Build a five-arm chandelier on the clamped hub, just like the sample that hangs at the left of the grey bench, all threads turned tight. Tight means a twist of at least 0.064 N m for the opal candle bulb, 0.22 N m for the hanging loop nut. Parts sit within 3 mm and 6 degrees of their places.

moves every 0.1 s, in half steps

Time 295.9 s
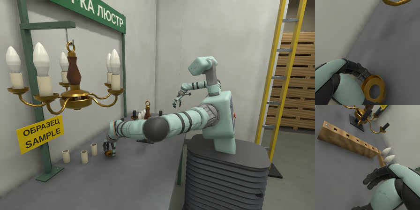C514 R553597619500600500416500446046t513510605i520568605m505568606e634538601 L435621446500600500574500433051t513492605i521428606m506428605e499556377

L502474500
L502480500
L500488498
L500492498
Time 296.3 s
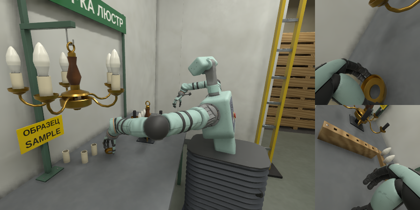C514 R553597619500600500416500446046t513510605i520568605m505568606e634538601 L435617446500600500574500433051t513492605i521428606m506428605e499554376

L502496500
hold
L504496500
L510486501
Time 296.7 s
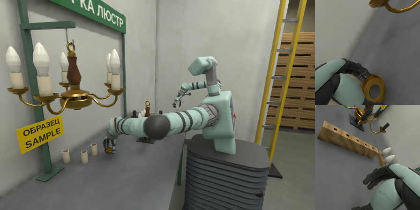C514 R553597619500600500416500446046t513510605i520568605m505568606e634538601 L436617446500600500574500433051t513492605i521428606m506428605e499554376

L520472502
L537454508
L551438511
L564424515
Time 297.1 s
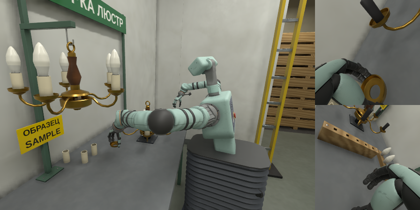C514 R553597619500600500416500446046t513510605i520568605m505568606e634538601 L444606448500600500574500433051t513492605i521428606m506429605e503548374

L570416519
L573418521
L573420523
L575420524
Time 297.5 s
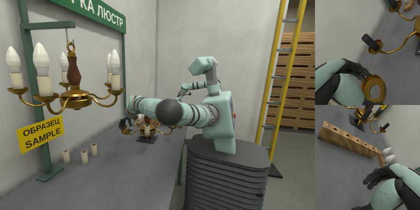C514 R553597619500600500416500446046t513510605i520568605m505568606e634538601 L460589453499600500574500433051t513492605i521428606m506429605e509539371

L575422528
L576426532
L578428536
L579434544
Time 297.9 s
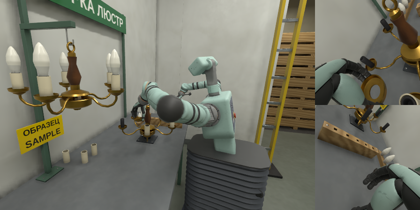C514 R553597619500600500416500446046t513510605i520568605m505568606e634538601 L477573461499600500574500433051t513492605i521428606m506429605e510536372

L580440550
L579448558
L577456566
L572466575
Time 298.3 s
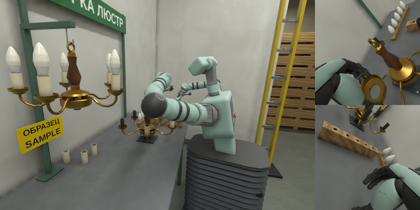C514 R553597619500600500416501446046t513510605i520568605m505568606e634538601 L493563475500600500574500433051t513492605i521428606m506429605e496537385

L569478583
L562488590502500498500
L554498593
L544510596
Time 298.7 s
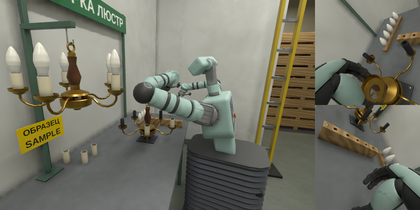C514 R553597620500600500416500446046t513510605i520568605m505568606e634538601 L506562495500600499574499433051t513492605i521428606m506429605e485530412

L535518599
L523526600
L514532599
L506538596
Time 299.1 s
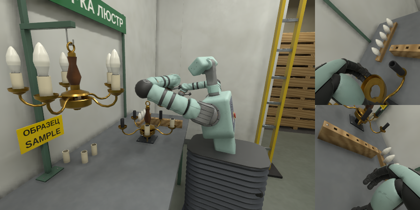C514 R553597620500600500416500446046t513510605i520568605m505568606e634538601 L510568518501600499574499433051t513492605i521428606m506429605e484529438

L502542592e499552589
L498538579
L495532563
L494520543
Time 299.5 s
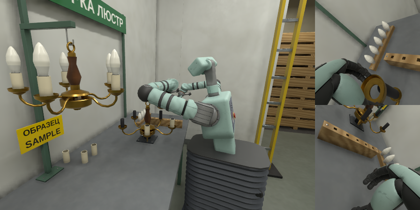C514 R553597620500600500416500446046t513510605i520568605m505568606e634538601 L510576534501600499574499433051t513492605i521428606m506429605e486537455

L496514523
L497506508
hold
hold
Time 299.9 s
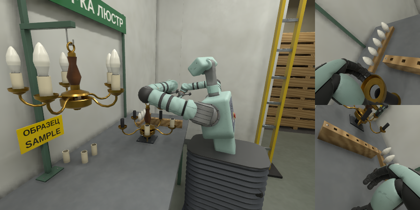C514 R553597619500600500416500446046t513510605i520568605m505568606e634538601 L509578537501600500574500433051t513492605i521428606m506429605e486540458

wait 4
L500496496
hold
hold
L502500496
L502506496500502500500
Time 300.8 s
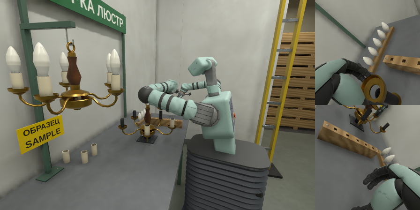C514 R553597620500600500416500446046t513510605i520568605m505568606e634538601 L509578537501600500574500433051t513492605i521428606m506429605e486540457

L500512496
L500514496
L502516496
L502520498
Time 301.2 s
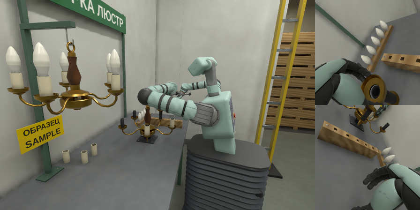C514 R553597620500600500416500446046t513510605i520568605m505568606e634538601 L509582536501600500573500432051t513492605i521428606m506429605e485543457

L502538498
L502556496
L502556496
L502546498
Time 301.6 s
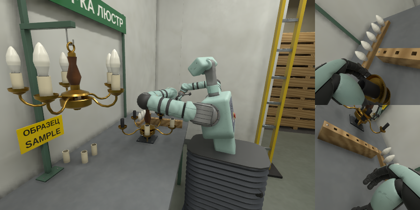C514 R553597620500600500416500446046t513510605i520568605m505568606e634538601 L509593536501600500573499432051t513492605i521428606m506429605e484550458

L502528498i498505500m500505500
L502512498e498522500
L502504496
hold
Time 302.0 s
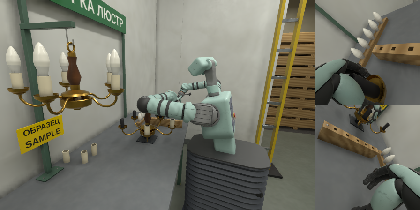C514 R553597620500600500416500446046t513510605i520568605m505568606e634538601 L509597536501600500573500432051t513492605i519428606m506428605e484554458

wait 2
Lt500495500i500503500m500503500
L500496498t501500500i500501500m500501500
Lt500501500i500499500m500499500
Lt500501500i500498500m500498500
Lt500502500i500497500m500497500
Lt500503500i500497500m500497500
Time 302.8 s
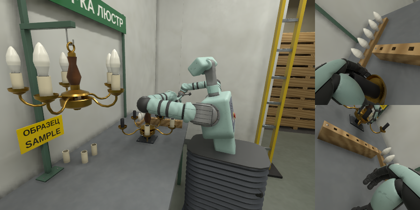C514 R553597620500600500416500446046t513510605i520568605m505568606e634538601 L509597536501600500573500432055t513494605i520426606m505426605e484554458

Lt500509500i500491500m500492500
Li500493500
Li500496500
hold
